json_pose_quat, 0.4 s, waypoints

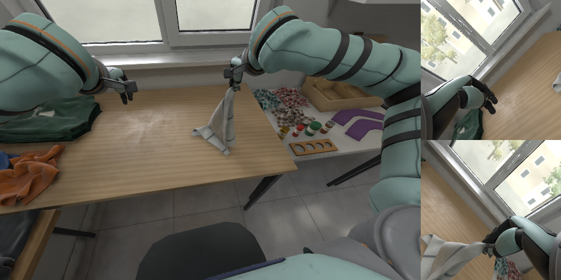R 501 -169 1153, 21 0 -98, 98 0 21, 0, tips 8 30 105, 18 40 105, 3 46 106. L 481 130 1153, 21 0 -98, -98 0 -21, 0, tips 11 -63 91, 17 -42 100, 5 -30 98. Base. Head -12 46. Camera 125 -17 1385, 61 -14 -78, -20 -98 2
{"right": {"position": [0.501, -0.169, 1.153], "rotation": [0.073, 0.703, 0.703, 0.075], "gripper": 0.000, "thumb": [0.008, 0.030, 0.105], "index": [0.018, 0.040, 0.105], "middle": [0.003, 0.046, 0.106]}, "left": {"position": [0.481, 0.130, 1.153], "rotation": [0.074, -0.703, 0.703, -0.075], "gripper": 0.000, "thumb": [0.011, -0.063, 0.091], "index": [0.017, -0.042, 0.100], "middle": [0.005, -0.030, 0.098]}, "base": [0.000, 0.000, 0.000], "head": [-0.202, 0.798]}

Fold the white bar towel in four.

{"right": {"position": [0.500, -0.169, 1.153], "thumb": [0.019, 0.072, 0.080], "index": [0.014, 0.015, 0.088], "middle": [0.004, 0.029, 0.097]}, "left": {"rotation": [0.074, -0.703, 0.703, -0.076], "thumb": [0.011, -0.042, 0.104], "index": [0.020, -0.055, 0.104], "middle": [0.003, -0.039, 0.104]}, "base": [-0.003, 0.002, -0.031], "head": [-0.201, 0.797]}
